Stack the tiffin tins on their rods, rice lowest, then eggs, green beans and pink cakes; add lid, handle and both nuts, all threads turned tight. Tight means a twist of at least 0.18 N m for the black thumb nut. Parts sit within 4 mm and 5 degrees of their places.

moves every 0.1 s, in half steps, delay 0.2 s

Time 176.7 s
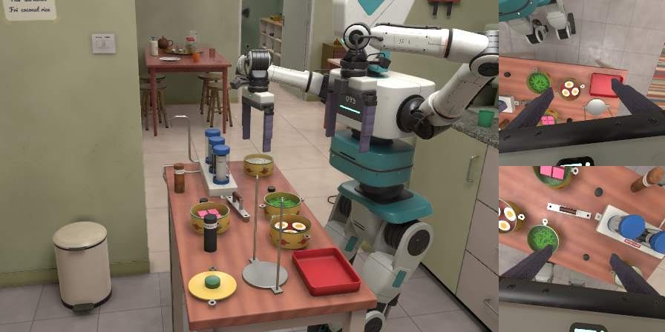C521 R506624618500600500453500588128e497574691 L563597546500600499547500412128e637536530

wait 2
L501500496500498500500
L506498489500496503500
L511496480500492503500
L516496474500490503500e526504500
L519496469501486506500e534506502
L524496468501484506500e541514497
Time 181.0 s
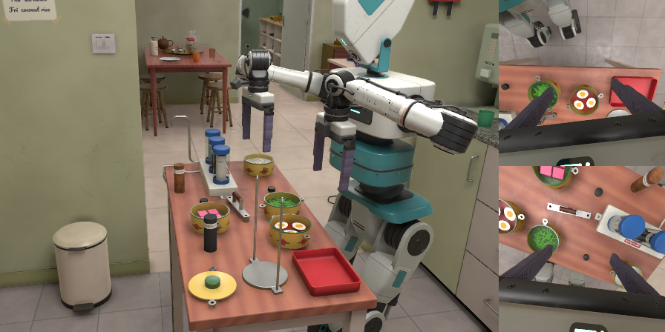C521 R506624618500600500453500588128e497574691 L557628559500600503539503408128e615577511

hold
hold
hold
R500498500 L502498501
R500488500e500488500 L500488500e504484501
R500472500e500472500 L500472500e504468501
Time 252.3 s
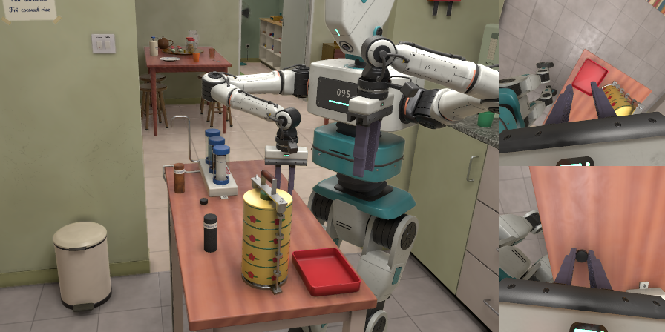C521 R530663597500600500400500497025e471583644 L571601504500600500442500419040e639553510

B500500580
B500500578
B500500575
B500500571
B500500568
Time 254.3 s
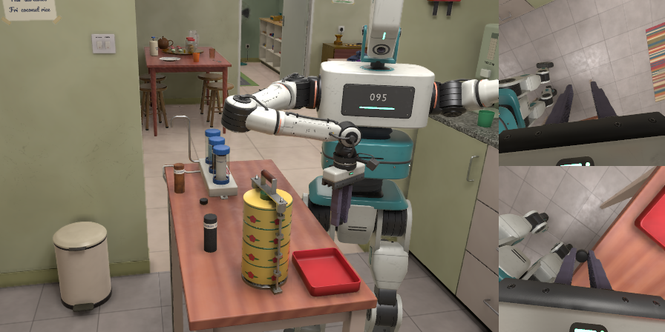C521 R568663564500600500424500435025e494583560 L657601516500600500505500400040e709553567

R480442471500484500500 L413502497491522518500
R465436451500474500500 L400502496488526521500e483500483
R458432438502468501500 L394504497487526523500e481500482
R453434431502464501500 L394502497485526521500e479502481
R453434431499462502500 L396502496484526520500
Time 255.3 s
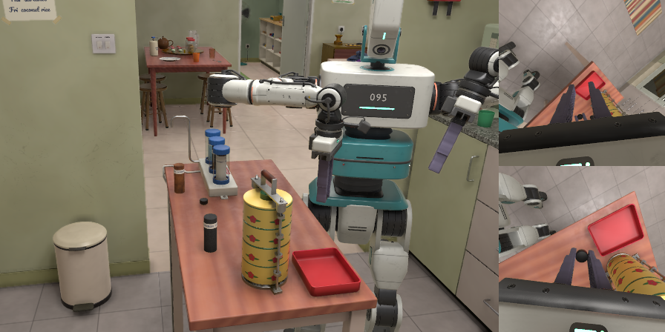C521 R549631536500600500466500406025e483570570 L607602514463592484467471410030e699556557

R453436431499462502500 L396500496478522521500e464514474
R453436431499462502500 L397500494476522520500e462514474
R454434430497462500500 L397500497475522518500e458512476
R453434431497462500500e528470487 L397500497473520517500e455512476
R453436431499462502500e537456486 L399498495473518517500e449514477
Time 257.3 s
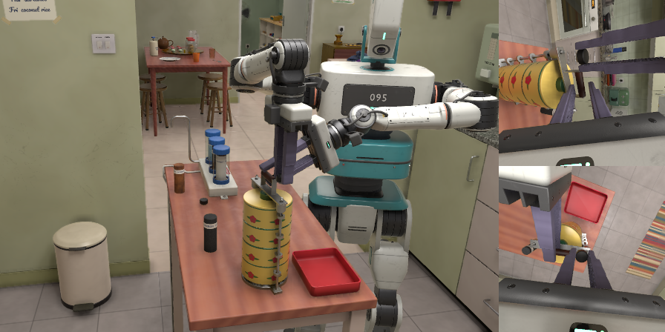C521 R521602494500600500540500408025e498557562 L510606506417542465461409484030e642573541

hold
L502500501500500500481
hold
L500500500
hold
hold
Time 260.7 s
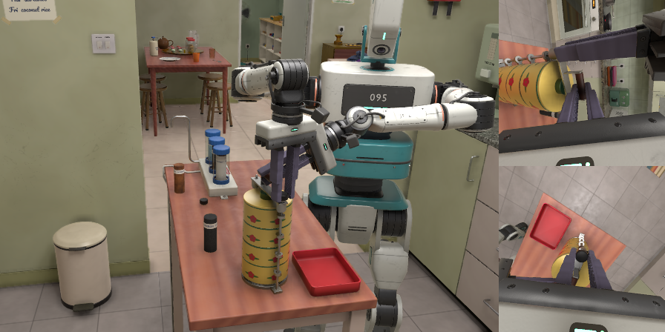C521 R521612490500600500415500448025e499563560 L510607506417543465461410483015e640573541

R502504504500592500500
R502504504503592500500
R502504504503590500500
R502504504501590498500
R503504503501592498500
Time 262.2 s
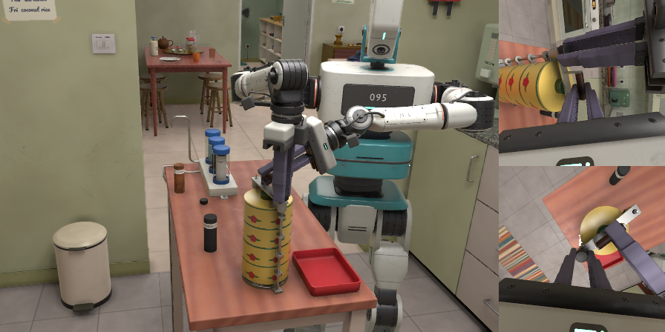C521 R520612491500600500549500587025e499566559 L510607506417543464461410483015e640573541

hold
R501504498500504500500
hold
R500500500500500500510
hold
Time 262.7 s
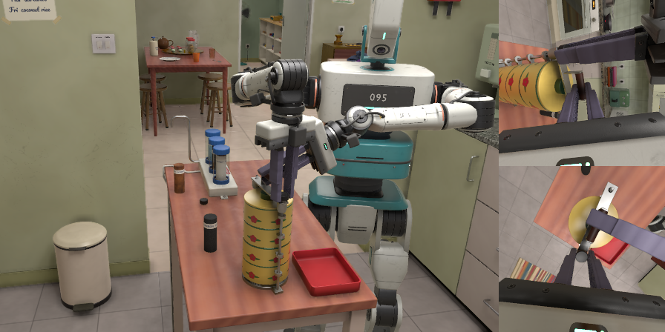C521 R520612490500600501578500563025e499566559 L510607506417543464461410483015e640573541

hold
hold
R500500500500498500500
R501502498500466500500
R501504498500422500500
R500502500500400500500
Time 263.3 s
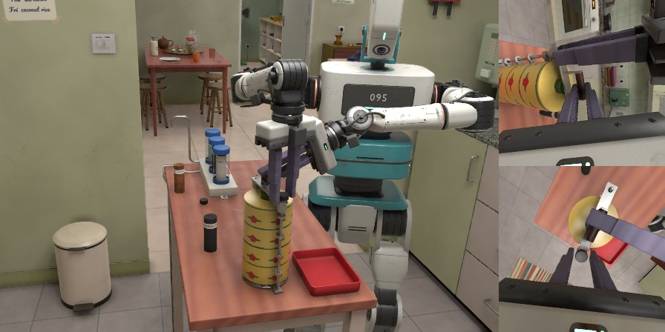C521 R520612491500600501578500563035e499566559 L510607506417543464461410483015e640573541

R500500500500394500500
R500500500500392500500e499496502
R500500500500392500500
R500500500501394498500
R500502500501394498500
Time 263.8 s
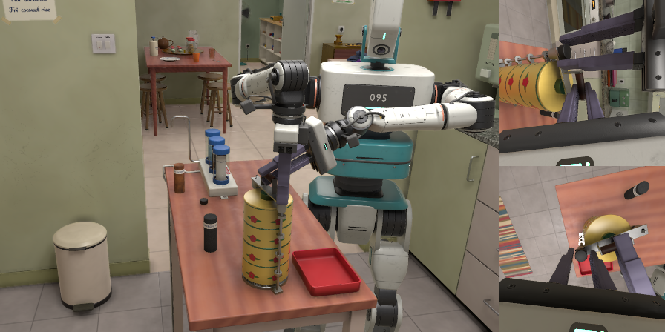C521 R521612490499600500499500600035e499567559 L510607506417543464461410483015e640573541

R500500500500394500500e499496502
R500500500500394500500
R500498500500392500500
R500500500500392500500
R498500499500394500500
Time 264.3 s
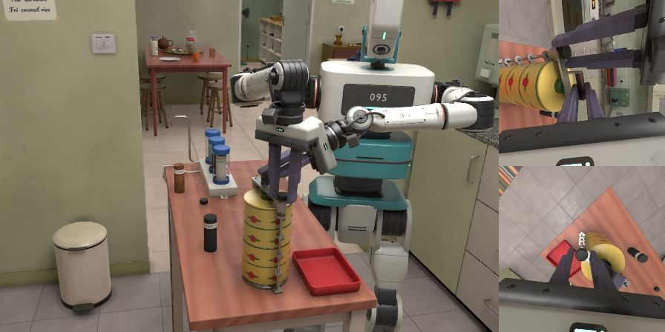C521 R521612490500600500420500560035e499567559 L510607506417543464461410483015e640573541

R498500499500394500500e499494504
R500500500500392500500
R499500502500392500500
R500500500500394500500
R500500500500394500500
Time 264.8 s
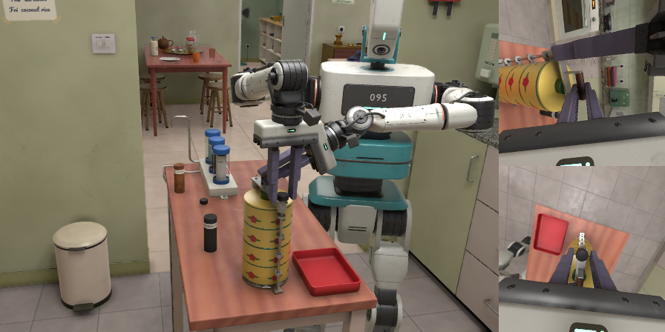C521 R520612490500600500412500453035e499566559 L510607506417543465461410483015e640573541

R500500500500394500500e500496500
R500500500500394500500
R500500500500392500500
R500500500500394500483
R500500500500418500500
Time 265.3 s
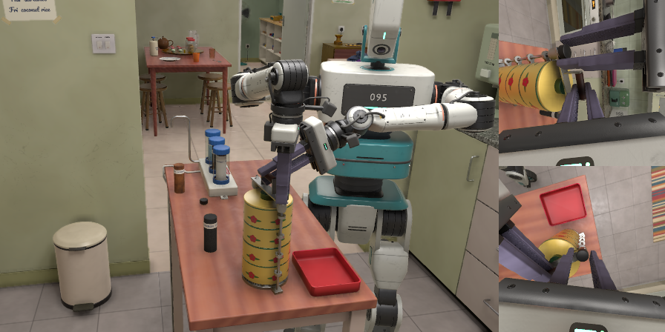C521 R521612490500600500494500400035e499566559 L510607506417543465461410483015e640573541

R500500500500452500500
R499500502500484500500
R500500500500512500500e498494506
R500500500500548500492
R500500500500584500500
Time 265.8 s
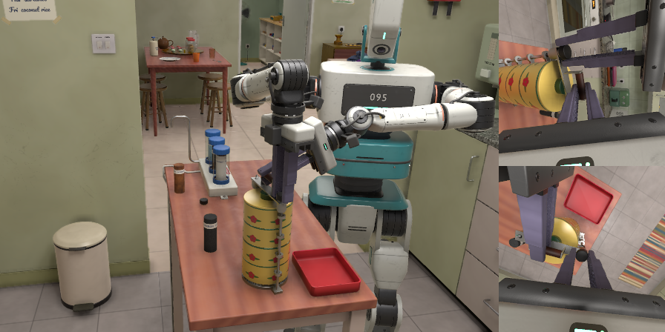C521 R521612490500600500553500415026e499567558 L510607506417543465461410483015e640573541

R499500502500602500500
R499500502500606500500
R499500502500608500500e498496499
R499500502500608500500
R500500503500606500500
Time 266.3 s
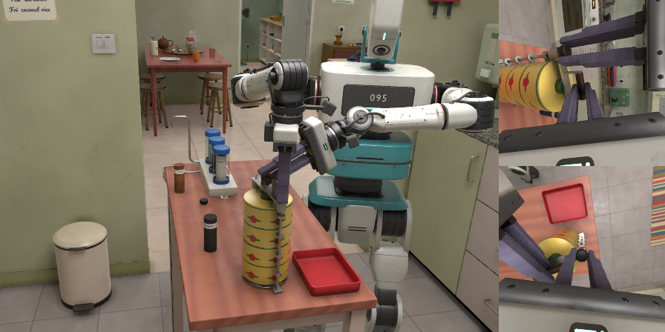C521 R521612490500600500480500402026e499567558 L510607506417543465461410483015e640573541

R500502503500606500500
R500502503500608500500e497494503
R500502503500608500500
R502502501500606500500
R502502501502606501500
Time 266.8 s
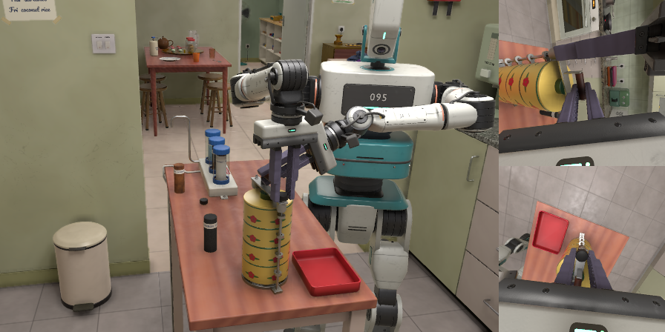C521 R520612490500600500406500467026e499566559 L510607506417543465461410483015e640573541

R502502501502606501500
R502502501500606500500
R502502501502608501500e499496504
R502502501502608501500
R502502501500606500500
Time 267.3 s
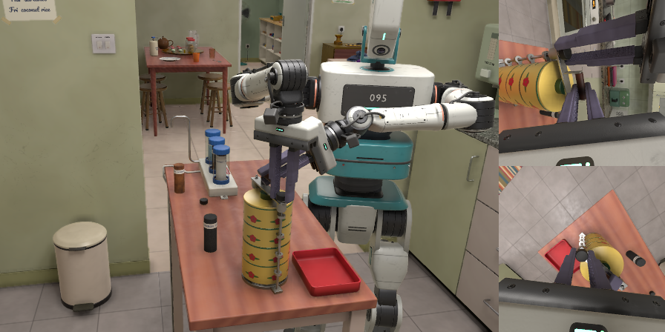C521 R520612490500600500422500563026e499567559 L510607506417543465461410483015e640573541

R502502501500606500500
R503502500502606501500
R503502500500606500500e503496497
R503502500500606500500
R503502500500606500500
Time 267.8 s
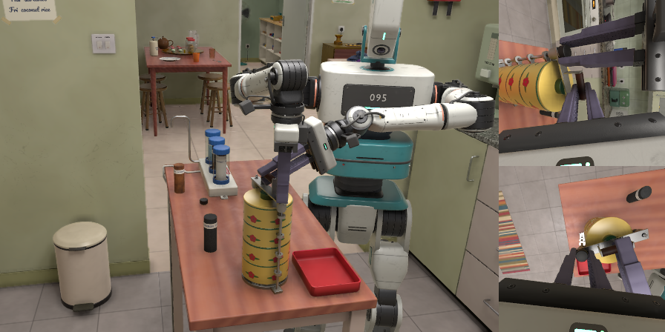C521 R520612490500600500504500600026e499567559 L510607506417543465461410483015e640573541

R503502500500574500500
R503502500500530500500
hold
hold
R503502500500500500510
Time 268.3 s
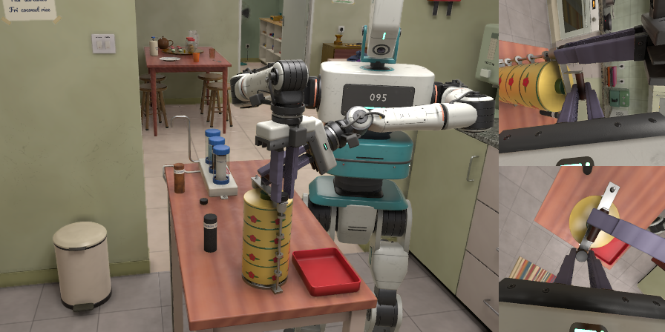C521 R520612490500600500577500563026e499567559 L510607506417543465461410483015e640573541

hold
hold
R500500500500498500500
R498500499500484500500
R498500499500446500500
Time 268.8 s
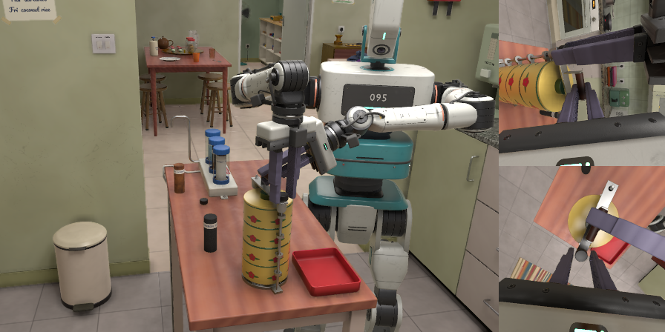C521 R521612490500600500578500563036e499567559 L510607506417543465461410483015e640573541

R500500500500410500500e499494502
R500500500500394500500
R500498500500392500500
R500500500501394498500
R500500500500394500500
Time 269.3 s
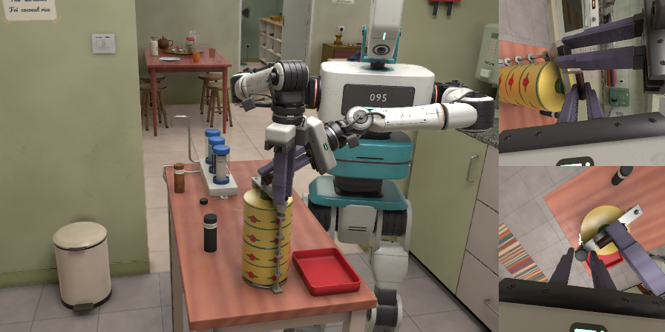C521 R521612490500600500529500596036e499567559 L510607506417543465461410483015e640573541

R500500500500392500500e499496502
R500500500500392500500
R500500500500394500500
R499500502500394500500
R500500500500394500500e501496498
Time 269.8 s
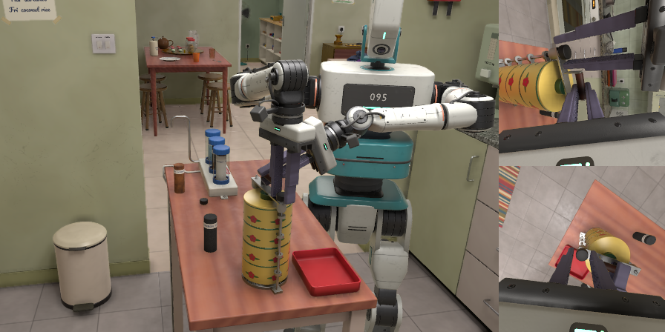C521 R521612490500600500433500574036e499567559 L510607506417543465461410483015e640573541

R500500500502394501500
R500498500500392500500
R500500500500392500500
R498500499500394500500e502496501
R500500500500394500500
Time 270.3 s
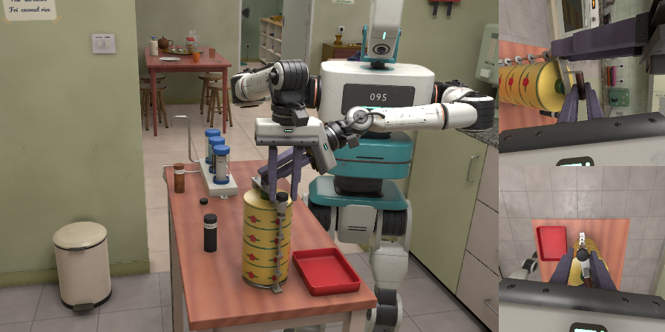C521 R521612490500600500402500481036e499567559 L510607506417543465461410483015e640573541

R500500500500392500500
R500500500500392500500
R500500500500394500500
R500500500500394500500e500494500
R500500500500394500500
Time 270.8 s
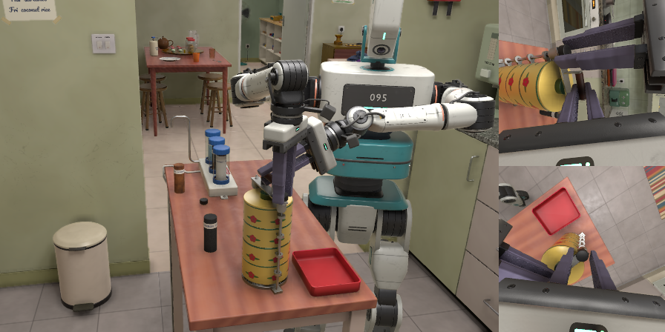C521 R520612490500600500465500406036e499567558 L510607506417543465461410483015e640573541

R500498500498404499483
R500500500500434500500
R498500499500468500500
R500500500500498500500
R500500500500530500500
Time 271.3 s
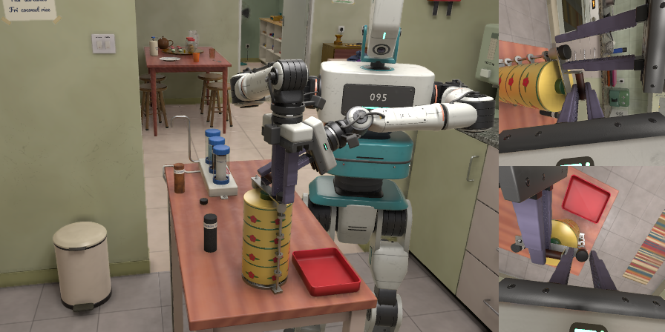C521 R520612490500600500550500414032e499567559 L510607506417543465461410483015e640573541

R500500500500568500500
R500500500500596500492e500496500
R500500500500606500500
R500502500500606500500
R499502502500606500500e498498499
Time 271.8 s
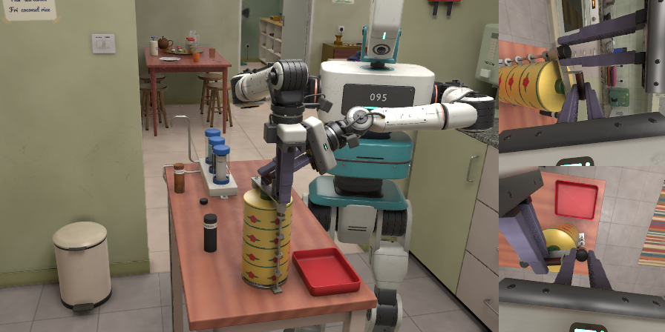C521 R520612490500600500511500401025e499567559 L510607506417543465461410483015e640573541

R500502503500606500500
R500502503500606500500
R500502503500608500500
R500502503500608500500e498498499
R500502503502606501500
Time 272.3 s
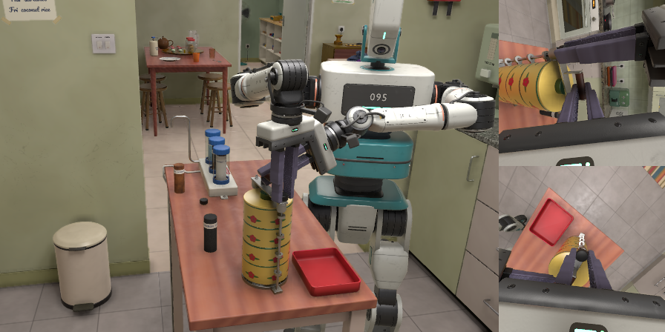C521 R520612490500600500421500439025e499567559 L510607506417543465461410483015e640573541

R500502503502606501500
R500502503502606501500
R502502501502606501500e503496500
R503502503502606501500
R503502503502608501500
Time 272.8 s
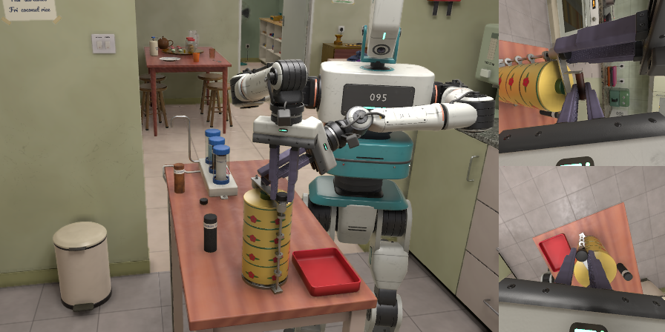C521 R520612490500600500407500536025e499567559 L510607506417543465461410483015e640573541

R503502503502608501500
R503502503502606501500e500498503
R502502501502606501500
R502502501500606500500
R503502500500606500500
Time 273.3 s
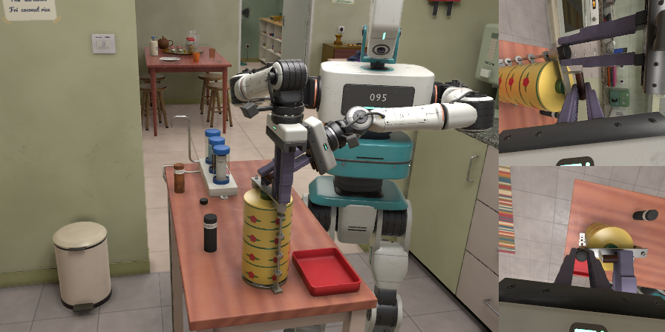C521 R520612490500600500483500599025e499567559 L510607506417543465461410483015e640573541

R503502500501606498500e502496501
R503502500500594500500
R503502500500552500500
R503502500501516498500
hold
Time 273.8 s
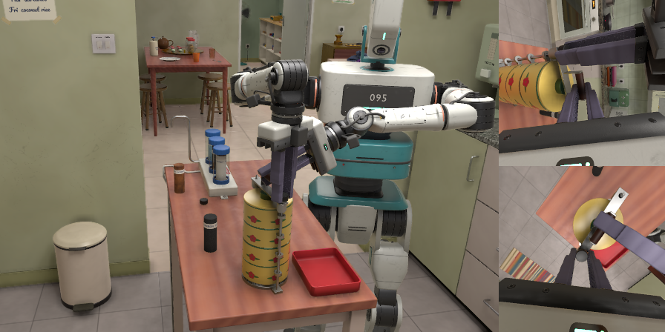C521 R520612490500600500573500569025e499566559 L510607506417542465461409483015e640573541

hold
R503502500500498500510
hold
hold
hold
R500500500500486500500
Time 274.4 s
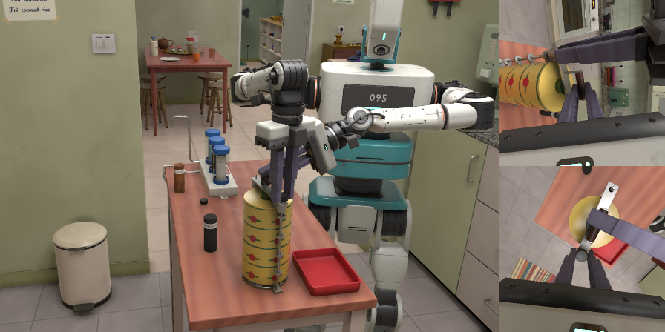C521 R520612490500600500577500563032e499566559 L510607506417542465461409483015e640573541

R499498502500446500500
R499500502500408500500
R497500500500394500500
R498500499500394500500
R500500500501394498500e502492501
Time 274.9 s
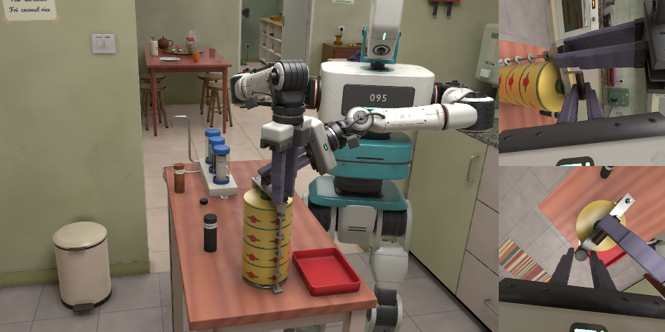C521 R521612490500600500548500588035e499567559 L510607506417543465461409483015e640573541

R502500501502394501500
R500498500500394500500
R500500500500392500500
R500500500500392500500
R500500500500394500500
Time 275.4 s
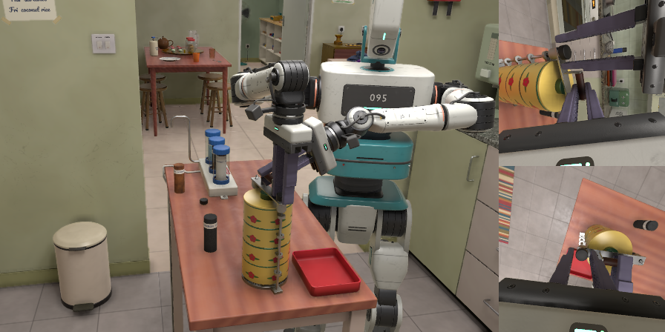C521 R521612490500600500450500587035e499567559 L510607506417542465461409483015e640573541

R500500500500394500500e500496500
R499500502500392500500
R499498502500392500500
R500500500500394500500
R500500500500394500500e501496498
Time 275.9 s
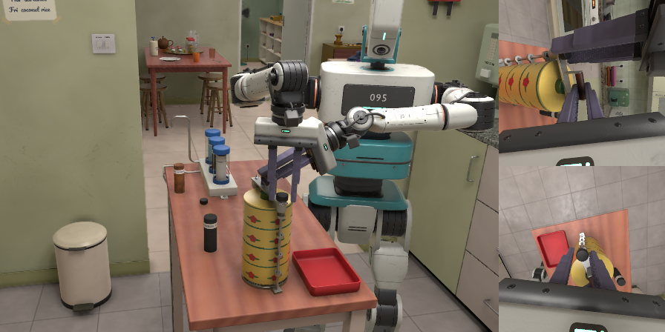C521 R521612490500600500400500502035e499567559 L510607506417542465461409483015e640573541

R500500500500392500500
R500500500500392500500
R500502500500394500500
R500500500500394500500e499496504
R500498500500394500500
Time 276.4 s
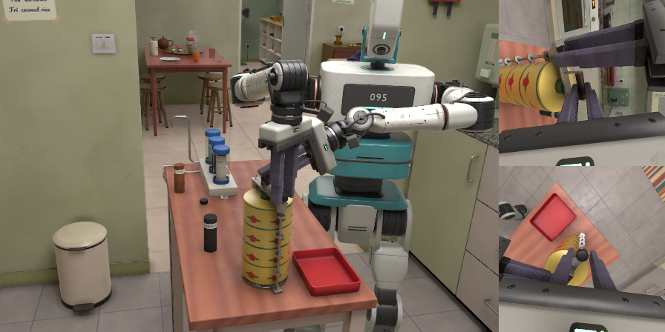C521 R520612490500600500439500421035e499567559 L510607506417542465461409483015e640573541

R499498502500394500500
R502500501500402500484
R500500500500434500500
R500500500498468499500
R500500500498500499500
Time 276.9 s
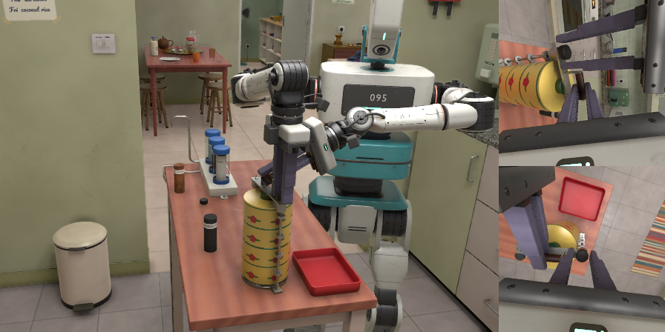C521 R521612490500600501542501409035e499567558 L510607506417542465461409483015e640573541

R500500500500530500500
R500500500500566500500e500494500
R500500500500594500500
R499500502502606501493
R499500502500608500500
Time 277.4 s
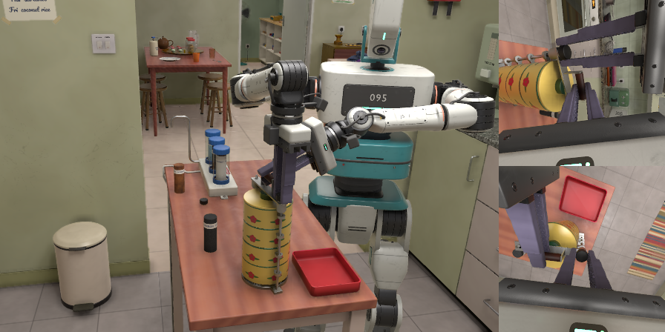C521 R521612490500600500531500405025e499567559 L510607506417542465461409483015e640573541

R500500503500608500500e500496497
R500500503502608501500
R500500503500606500500
R500500503500606500500
R500500503500608500500e499496502
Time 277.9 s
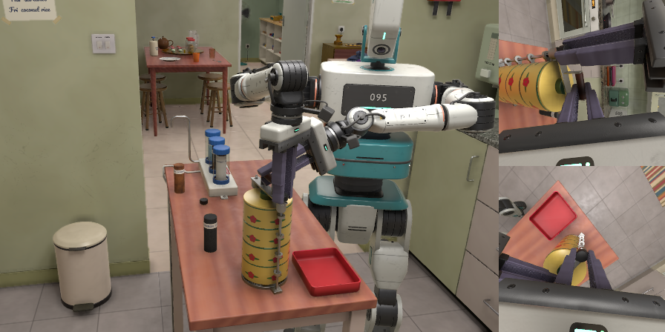C521 R520612490500600500435500424025e499567559 L510607506416542465461409483015e640573541

R502500504500608500500
R503500503500606500500
R503500503501606498500
R503500503501608498500e503498497
R503500503501608498500
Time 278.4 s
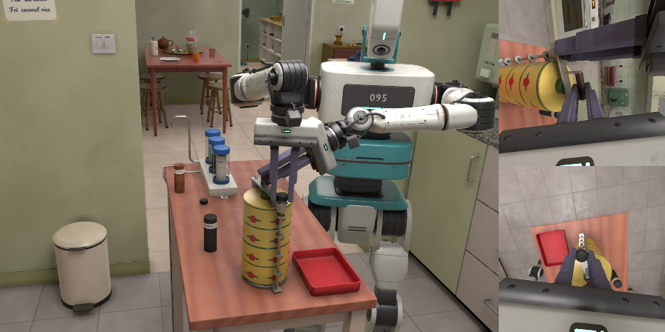C521 R520612490500600500401500516025e499567559 L510607506417542465461409483015e640574541

R503500503500606500500
R504500501500606500500
R504500501501608498500e503496500
R504500501500608497500
R504500501498608499500
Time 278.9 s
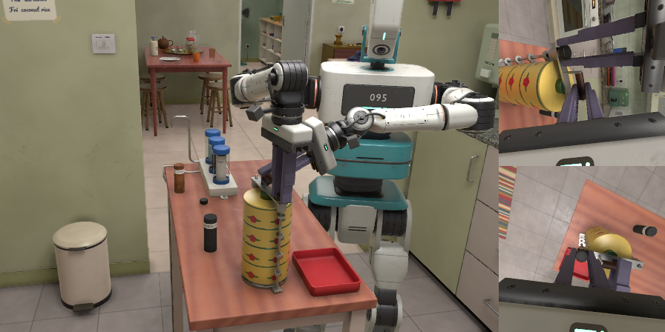C521 R520612490499600500462500593025e499567559 L510607506417542465461409483015e640574541

R504500501500608500500
R506500499498608499500e499498502
R506500499498596499500
R504500498498554499500
R504500498500518500500
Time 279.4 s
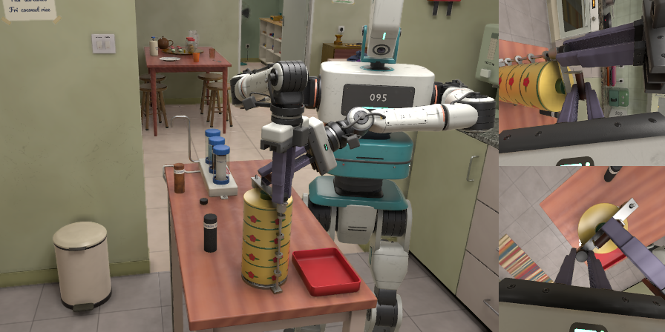C521 R520612490499600500559500581025e499567559 L510607506416542465461409483015e640574541

hold
hold
R500500500500500500500
hold
hold
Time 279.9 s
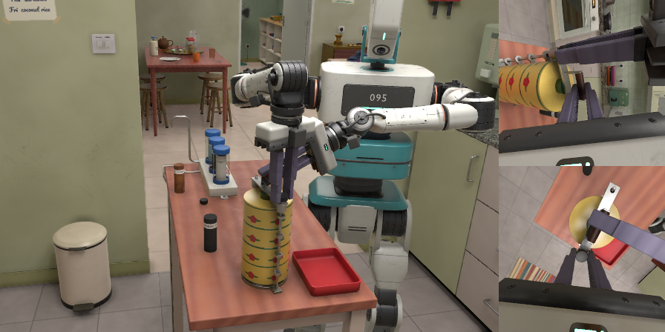C521 R520612490499600501577500564025e499567559 L510607506416542465461409483015e640573541

hold
R500500500500500500510
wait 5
R500500500500492500500
R503500500498456499500
R504500501498416499500
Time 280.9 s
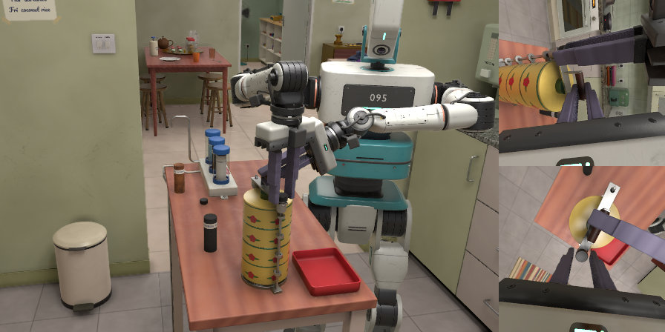C521 R520612490499600501577500564035e499567559 L510607506416543465461409483015e640573541

R502500501500396500500
R500500500500394500500
R500500500501394498500e502494501
R500498500500394500500
R500498500500394500500
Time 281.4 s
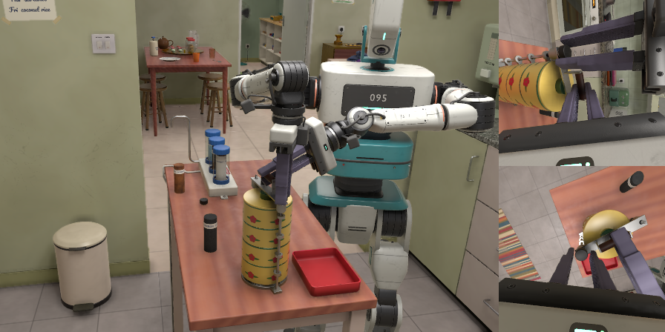C521 R521613490500600500513500599035e499568559 L510607506416543465461410483015e640573541

R500500500500394500500
R500500500500394500500
R502500501500392500500e500494500
R502500501500392500500
R499498502500394500500
